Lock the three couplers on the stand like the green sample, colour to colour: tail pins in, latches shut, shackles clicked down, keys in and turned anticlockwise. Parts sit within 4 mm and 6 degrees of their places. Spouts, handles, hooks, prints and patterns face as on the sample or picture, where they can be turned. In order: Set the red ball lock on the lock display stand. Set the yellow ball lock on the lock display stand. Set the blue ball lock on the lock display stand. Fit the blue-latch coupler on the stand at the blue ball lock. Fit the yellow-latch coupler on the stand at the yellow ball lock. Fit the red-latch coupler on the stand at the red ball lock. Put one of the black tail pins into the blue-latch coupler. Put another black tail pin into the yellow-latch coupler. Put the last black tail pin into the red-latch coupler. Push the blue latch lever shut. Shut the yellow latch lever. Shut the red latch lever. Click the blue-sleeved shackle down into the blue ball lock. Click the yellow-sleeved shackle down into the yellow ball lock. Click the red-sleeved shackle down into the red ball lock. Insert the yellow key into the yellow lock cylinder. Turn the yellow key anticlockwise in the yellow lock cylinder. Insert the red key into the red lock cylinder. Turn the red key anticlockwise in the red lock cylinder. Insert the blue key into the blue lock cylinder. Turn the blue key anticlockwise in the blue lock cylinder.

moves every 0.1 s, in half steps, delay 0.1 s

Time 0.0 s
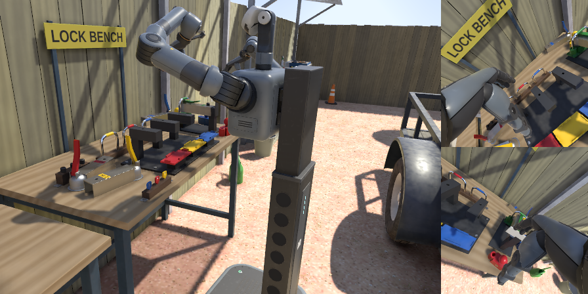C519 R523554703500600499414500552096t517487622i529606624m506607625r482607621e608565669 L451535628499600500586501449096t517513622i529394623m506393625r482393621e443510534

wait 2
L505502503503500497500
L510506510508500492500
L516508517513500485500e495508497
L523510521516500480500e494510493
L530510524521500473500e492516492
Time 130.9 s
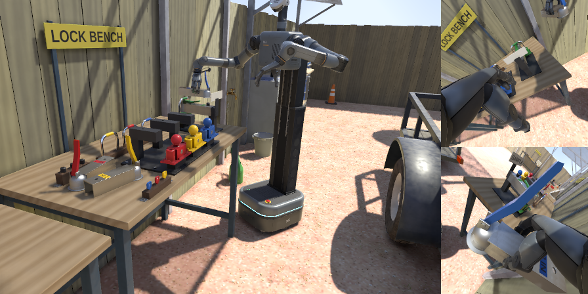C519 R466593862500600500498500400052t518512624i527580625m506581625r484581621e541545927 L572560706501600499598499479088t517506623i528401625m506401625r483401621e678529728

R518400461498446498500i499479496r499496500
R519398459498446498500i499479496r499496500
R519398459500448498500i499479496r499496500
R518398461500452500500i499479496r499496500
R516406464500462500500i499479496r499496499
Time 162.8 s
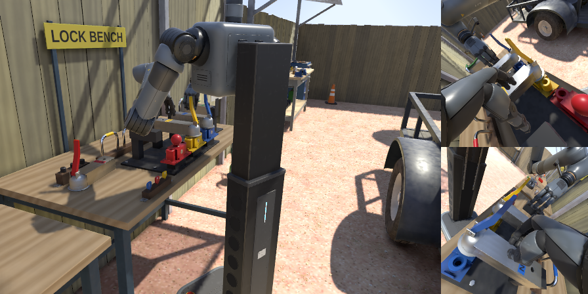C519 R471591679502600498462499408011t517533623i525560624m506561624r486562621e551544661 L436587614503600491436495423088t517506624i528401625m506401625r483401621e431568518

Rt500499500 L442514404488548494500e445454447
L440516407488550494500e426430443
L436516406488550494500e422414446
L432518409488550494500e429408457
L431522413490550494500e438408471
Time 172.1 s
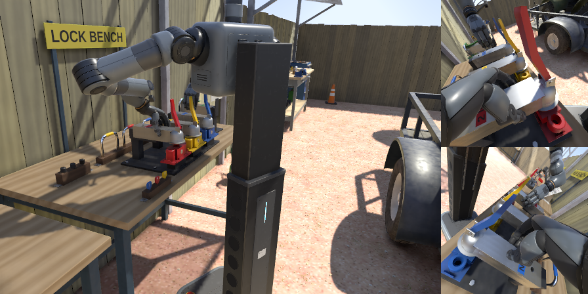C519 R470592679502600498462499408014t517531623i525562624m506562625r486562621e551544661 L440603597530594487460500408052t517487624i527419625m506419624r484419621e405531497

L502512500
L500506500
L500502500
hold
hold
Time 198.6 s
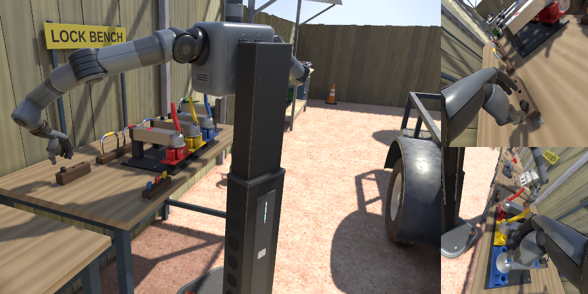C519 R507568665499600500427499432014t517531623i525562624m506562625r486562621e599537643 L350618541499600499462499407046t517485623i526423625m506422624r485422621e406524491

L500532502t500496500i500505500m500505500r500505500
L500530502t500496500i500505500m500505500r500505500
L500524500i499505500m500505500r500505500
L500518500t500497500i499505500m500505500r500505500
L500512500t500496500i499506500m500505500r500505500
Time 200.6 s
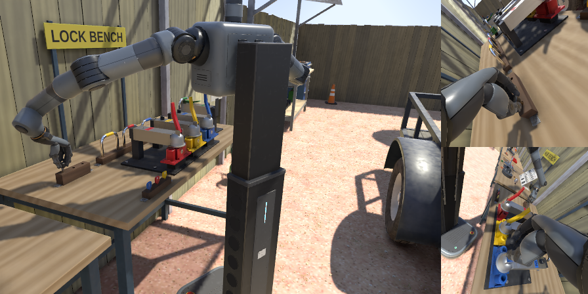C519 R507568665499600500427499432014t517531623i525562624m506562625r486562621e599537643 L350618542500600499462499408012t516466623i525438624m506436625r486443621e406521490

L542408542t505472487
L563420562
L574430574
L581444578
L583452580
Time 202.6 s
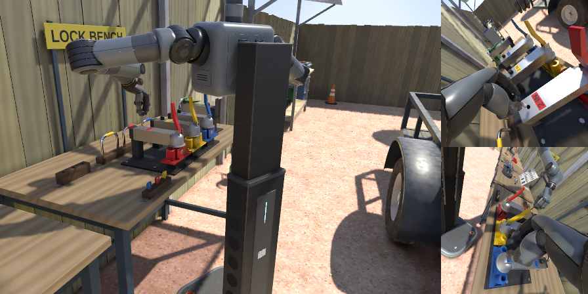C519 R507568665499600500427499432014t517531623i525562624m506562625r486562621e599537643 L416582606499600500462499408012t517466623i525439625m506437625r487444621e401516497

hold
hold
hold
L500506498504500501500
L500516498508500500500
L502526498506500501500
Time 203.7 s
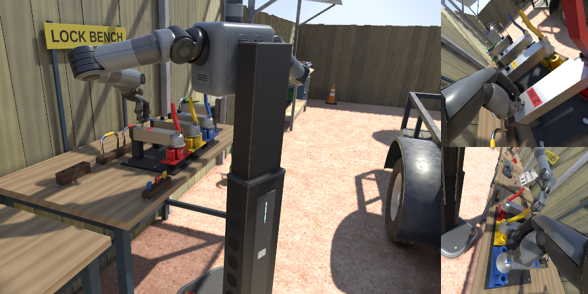C519 R507568665499600500427499432014t517531623i525562624m506562625r486562621e599538643 L416593606499600504462503408012t517466623i525439625m506437625r487444621e402522497

L500522498
L500514500
L500508500
hold
Lt504472488i498519492
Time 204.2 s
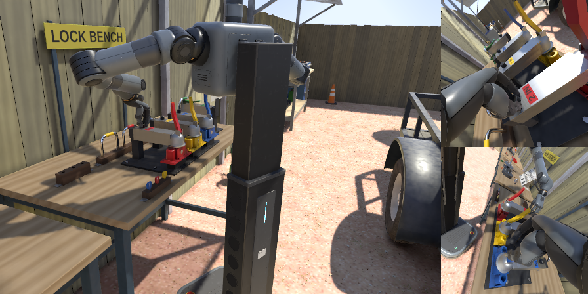C519 R507568665499600500427499432014t517531623i525562624m506562625r486562621e599537643 L416597606499600504462503408012t517466623i525439625m506437625r487444621e403524497

hold
Rt500503500i500498500m500497500r500497500 Lt503479492i499515495m500510496
Ri500499500m500499500r500496500 Lt501493498i500505499m500504499
Rt501513496i499493498m500496498r500496500 L498502500t500501500i500499500m500499500r500499500
Rt500503500i500497500m500497500 Lt500501500i500499500r500498500
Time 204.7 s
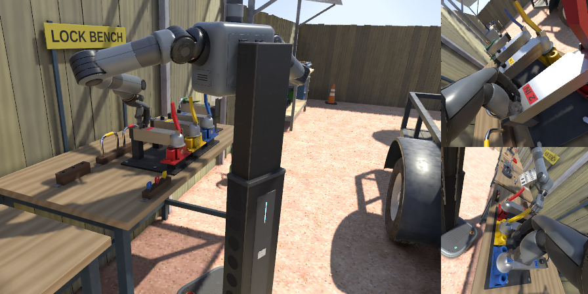C519 R507568665499600500427499432008t517536623i525560624m506560624r486559621e599538643 L416597606499600504462503408014t517468623i525438625m506437625r487444621e403524497

Rt501509497i500495498m500497499 Lt500501500i500498500m500498500r500497500
Rt500495502i500502501m500500501 Lt500502500i500498500m500498500r500497500
Rt500502499i500498499m500499499 Lt500506500i501494500m500494500r499493500
Rt501510496i500494498m500497498 Lt500510500i501492499m500492499r499488500
Rt500499500i500501500m500500501 L500498498t500511501i501494500m500495500r499491500
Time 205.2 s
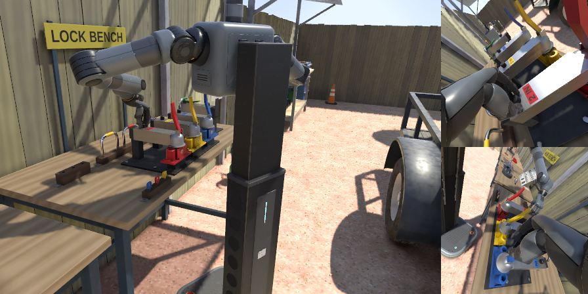C519 R507568665499600500427499432000t517541621i524555623m506557623r486558621e599538643 L416597606499600504462503408024t517472623i525432625m506431625r486436621e403524497

Rt500504499i500499500m500499500 L500484498t500510501i500498500m500499500r499493500
Rt500496502i500503501m500502501 L500470500t500505500m500501500
Rt501503499i500498499m500499499 L500460500t500499500r500499500
Rt500494502i500502501m500501501 L502458500t500497500
Rt500499500i500501500m500500501 L502466500
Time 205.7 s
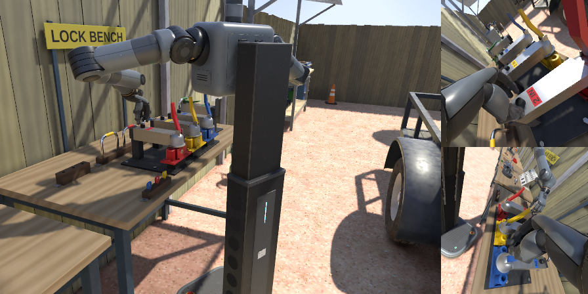C519 R507568665499600500427499432000t518542622i524556623m506557624r486558621e599538643 L416589606499600504462503408033t517479623i526430625m506429625r485429621e402519496

Rt500503499i500498500m500499500 L500476500t500498500
Rt499497501i500501501m500501500 L500488500
Rm500501500 L500496500
hold
Rt500497501
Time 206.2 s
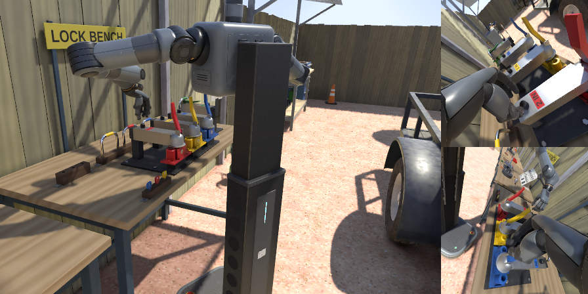C519 R507568665499600500427499432004t516537623i524558625m506558624r486558621e599538643 L416586606499600504462503408031t517477623i526430625m506429625r485429621e402517496

R496502501
R477510509500502500500
R453516521500502502500
R437508529
R427500531
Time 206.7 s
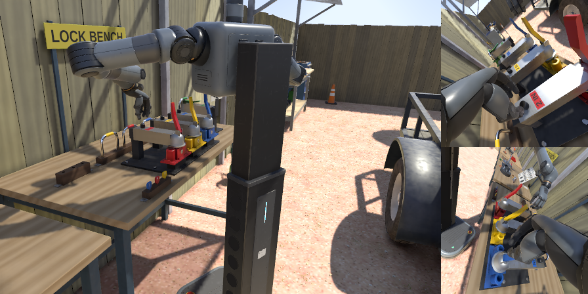C519 R497570669499600500426499432005t517536624i524558625m506558624r486558621e592539649 L416586606499600504462503408031t517477623i526430625m506429625r485429621e402517496

R425504531
R427514531
R428528528
R434540527r500502501
R444552523r500503501
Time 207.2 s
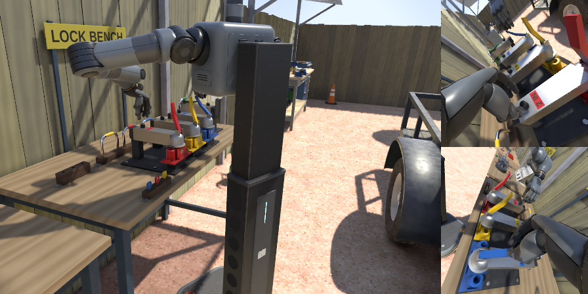C519 R480576676499600499426499432005t517536624i524558625m506558624r487556620e573542657 L416586606499600504462503408031t517477623i526430625m506429625r485429621e402517496

R453558519
R466558514
R477554509r500503501
R487544505
R493530504r500501500
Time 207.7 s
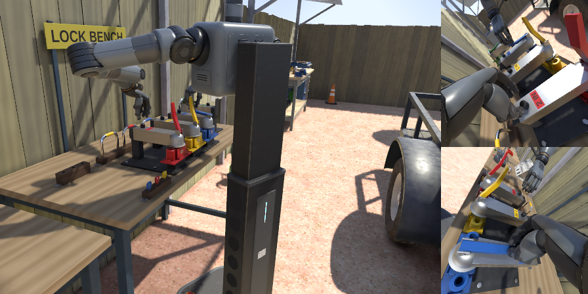C519 R471591680499600500426499432005t517536624i524558625m506558624r486560622e564547657 L416586606499600504462503408031t517477623i526430625m506429625r485429621e402517496

R498514500r500499500
hold
Rr500499500
hold
R500500502m500502502r500499499
R502484502
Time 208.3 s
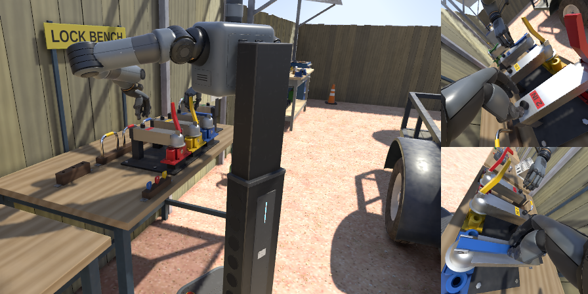C519 R471592680499600500426499432005t517536624i524558625m506557624r486558621e564547657 L416586606499600504462503408031t517477623i526430625m506429625r485429621e402517496

R504462499m500503502
R516440490500492500500m500501500
R534432480500484500500m500500499
R562444464500472500500m500499499
R583462449500464498500
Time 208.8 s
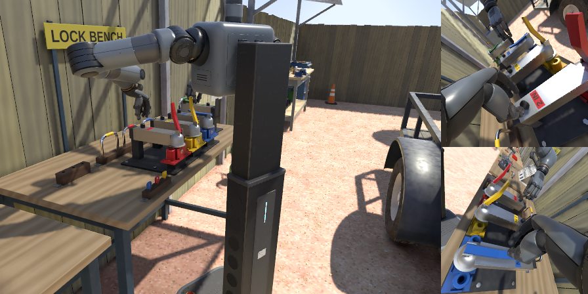C519 R478578676498600500435499424006t517536624i524558625m506558624r486558620e570543658 L416586606499600504462503408031t517477623i526430625m506429625r485429621e402517496

R584472436500456498500
R569476423498452498500
R546478412498452498500
R525476402499450496500
R500476400499452496500e479488517
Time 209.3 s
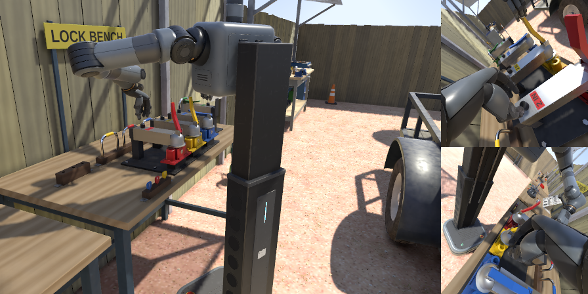C519 R493571654499600500472500404005t517536624i524558625m506558624r486558620e579540656 L416586606499600504462503408031t517477623i526430625m506429625r485429621e402517496

R478478402498456498500e459484528
R464484414498464498500
R459492425498472498500
R462504441500482500500
R470516456500490500500
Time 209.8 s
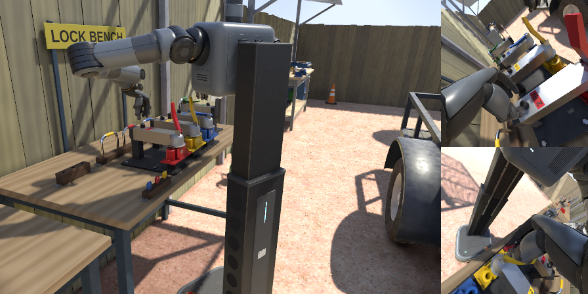C519 R484568632500600500503500400005t517536624i524558625m506558624r486558620e565541661 L416586606499600504462503408031t517477623i526430625m506429625r485429621e402517496

R484522475498494500500
R490522490
R475514506
R453504519
R436508527
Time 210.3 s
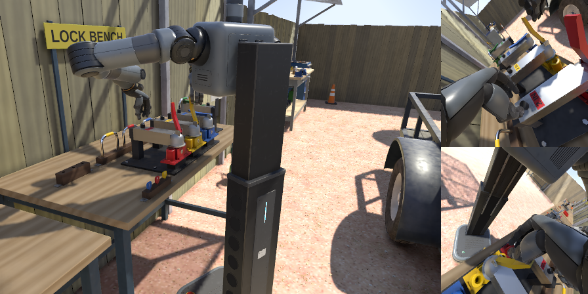C519 R477572631500600499506499400005t517536624i524558625m506558624r486558620e557543661 L416586606499600504462503408031t517477623i526430625m506429625r485429621e402517496

R430516528
R432528526
R436538525
R445550521
R455556518t498499500m500499500
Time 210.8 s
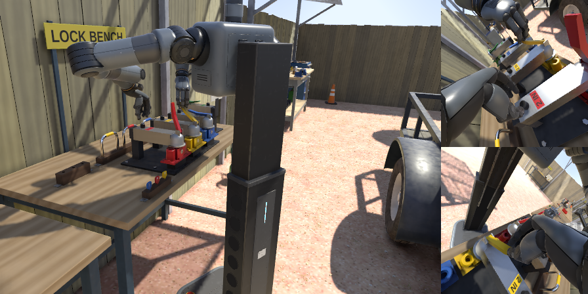C519 R460581637501600498506498400005t518537623i524558625m506558625r486558620e541544660 L416586606499600504462503408031t517477623i526430625m506429625r485429621e402517496

R466556514m500498500
R477550509
R489542505
R497528503
R500516500t501500500m500501500
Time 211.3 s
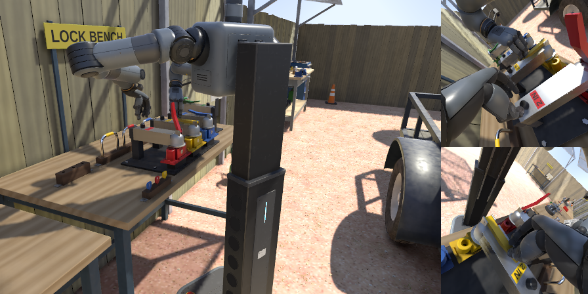C519 R454592639500600499506499400006t516535624i524558625m506557624r486558620e536546657 L416586606499600504462503408031t517477623i526430625m506429625r485429621e402517496

hold
Rt501502500
Rt501503500
R501508504m500501502 L495502507t500503500i500497500m500497500r500497500
R500488502m500501502 L480502521500496500500t500504500i500495500m500496500r500495500
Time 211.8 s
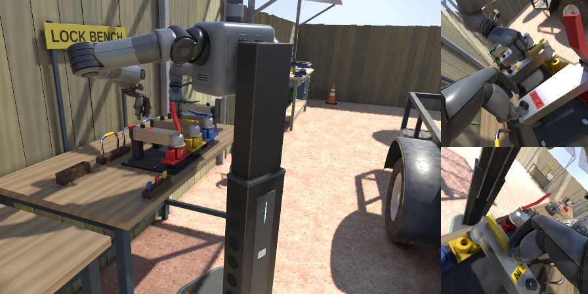C519 R454592639500600499506499400006t517536624i524558625m506558624r486558620e536547657 L415586606499600504462503407034t517479623i526428625m506428625r485428621e402518496

R504466501m500501502 L461506537498490500500m500496500
R522440489500500500500 L447508549496480499500
R546428475t500499500m500499500 L443508556496474499500
R576440454m500499499 L448506553496476501500
R594458434 L457504545498480502500
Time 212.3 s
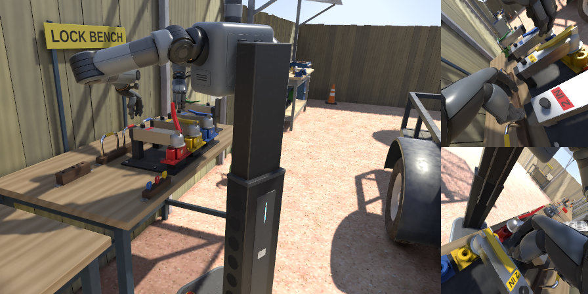C519 R463578634499600499505499400005t517536624i524558625m506558625r486558620e545545660 L402588619499600500478500402040t517481623i526425625m506425625r485424621e400526507

R587466413 L468504532500488502500
R565468395 L478504521500494500500
R529468383 L486502511
R498470380
R471474390
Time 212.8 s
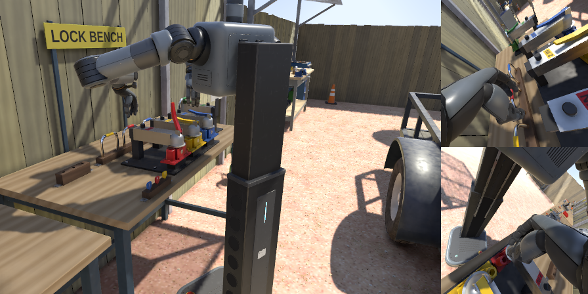C519 R476569606500600500505500400005t517536624i524558625m506557625r486558620e550548658 L398588624499600500484499401040t517481623i526425625m506425625r485424621e399528512

R457482407
R457498428
R465512446
R478522468 L502500500
R487524489
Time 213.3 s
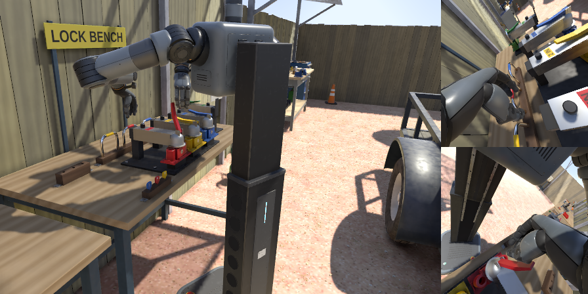C519 R466570588500600500506500400005t517536624i524558625m506557625r486558620e534550654 L397589624499600500484500401040t517481623i526425625m506425625r485424621e399528512

R475516506
R453506519
R436508525
R430516526
R432528527
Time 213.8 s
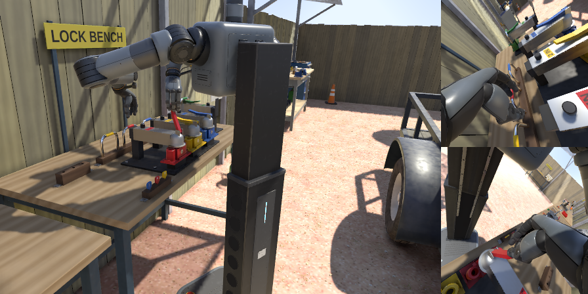C519 R453573593500600499506499400005t518536624i524558625m506558625r486558620e526549652 L397589624499600500484500401040t517481623i526425625m506425625r485424621e399528512

R434542527t498499500
R442552523
R453556519
R466556514t498499500
R477552509m500498499
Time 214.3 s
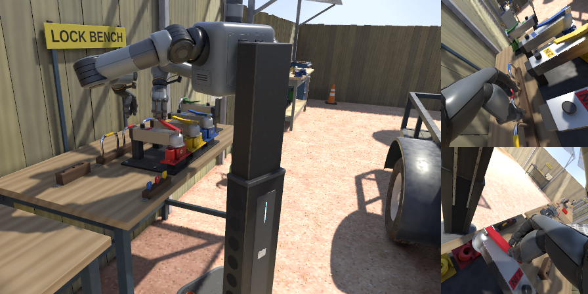C519 R440587598501600499506499400006t517536624i524558625m506559625r486558620e518549648 L397589624499600500484500401040t517481623i526425625m506425625r485424621e399528512

R487542505
R495530503
Rt501500500
R501512504
Rt501502500m500501502
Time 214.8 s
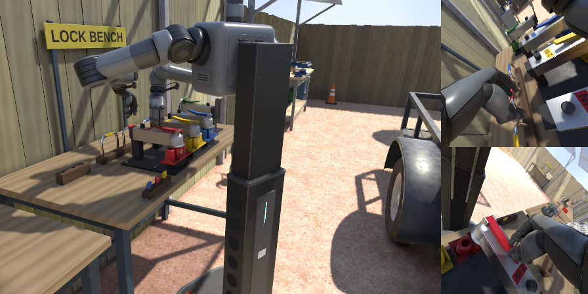C519 R438592598499600499506499400006t517535624i524558625m506557623r486558620e517550647 L398588623499600500484500401040t517481623i526425625m506425625r485424621e399528512

R501512504
hold
hold
Rm500502502 L497502503
Rt501503499m500502503
hold
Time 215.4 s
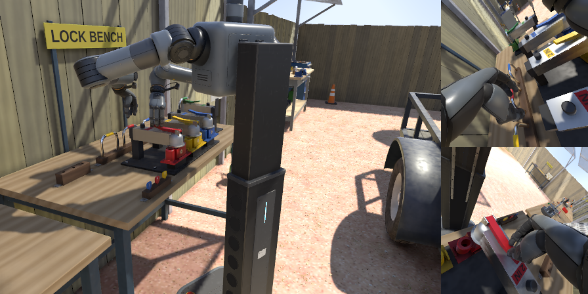C519 R438592598499600499506499400006t517535624i524558625m506557624r486558620e518550647 L397589624499600500484500401040t517481623i526425625m506425625r485424621e399528512

hold
R501492504502502498500t500497499i501505500m500509503r499506501
R500470508502504498500t500490499i501511500m500516503r499510500
R495444526500512498500t500483500i501516500m500519500r499511500
R494432548500524500500i501513500m500512498r499513500
R494448575500536500500m500505498
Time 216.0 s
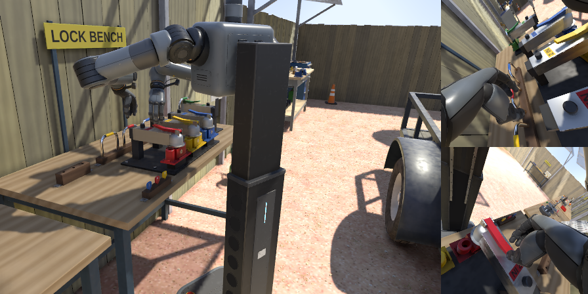C519 R437584603500600499499499400031t517524623i526570625m506573626r486568621e519547650 L397589624499600500484500401040t517481623i526425625m506425625r485424621e399528512

R493470596500546500500
R490486603500552500500
R489496599500556500500
R490504590500558500500
R491508586500560500500
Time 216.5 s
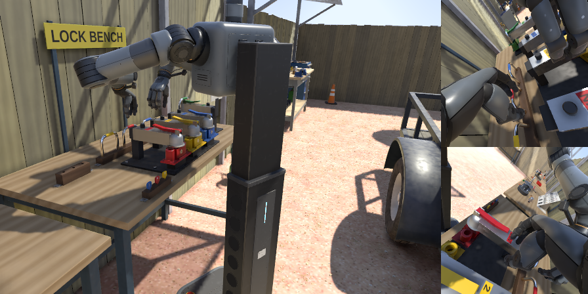C519 R435578628500600499454499411040t517519623i526575625m506575625r485575621e531546656 L397589624499600500484500401040t517481623i526425625m506425625r485424621e399528512

R490508582500560500500
R487508581500558502500
R483510580502558502500
R481510578502560500500
R476510577500560500500
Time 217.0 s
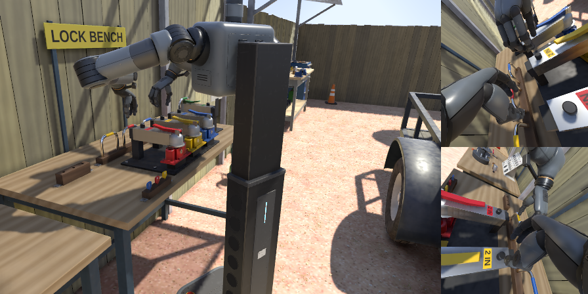C519 R432581651500600500413500450040t517519623i526575625m506575625r485575621e538548657 L397589624499600500484500401040t517481623i526425625m506425625r485424621e399528512

R470512576500558500500
R461512574502558502500
R453514574502558502500
R440518569500554500500
R430522563500550500500
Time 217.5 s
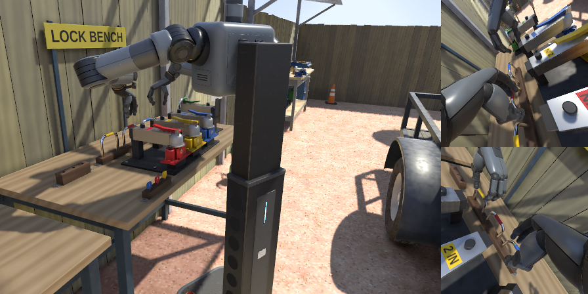C519 R422585672500600499400500504040t517519623i526575625m506575625r485575621e530548654 L397589624499600500484500401040t517481623i526425625m506425625r485424621e399528512

R429526551502542502500
R437534541504534501500
R455542529502524500500
R469544519502514502500
R483540508502506502500
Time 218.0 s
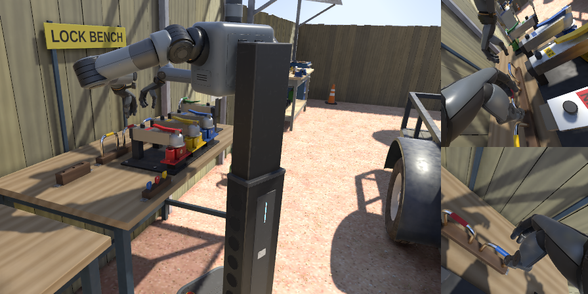C519 R407594685501600499407501536040t517519623i526575625m506575625r485575621e514545648 L397589624499600500484500401040t517481623i526425625m506425625r485424621e399528512

R492530502
R498516500
R500504498
R500500498
R500500498500502500500
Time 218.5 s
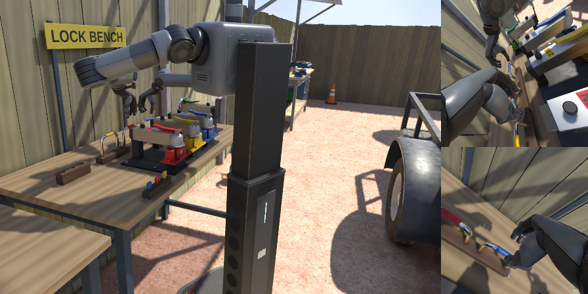C519 R406599685500600500407500537040t517519623i526575625m506575625r485575621e512545647 L397589624499600500484500401040t517481623i526425625m506425625r485424621e399528512

R500500500
hold
hold
hold
R500512500t500506500i500495500m500495500r500495500
R500526500
